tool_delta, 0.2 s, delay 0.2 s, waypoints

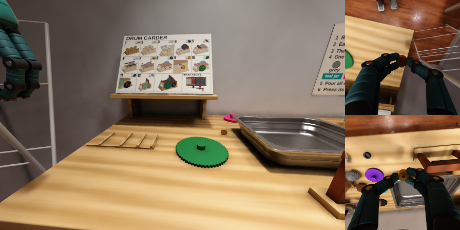R 490 91 146, -2 97 22, -99 -5 9, 13, tips 0 -16 145, 12 16 146, -12 13 147. L -276 21 207, 1 100 2, -100 1 -6, 13, tips 0 16 145, 12 -14 145, -12 -14 146. Base. Head -12 17. Camera 1083, 0 30 96, 100 0 0

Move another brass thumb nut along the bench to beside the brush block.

R523476565500501502487t500517492i500486494m500487495 L500500501500500499487t500481492i500515493m500515494 B500500500 E501500
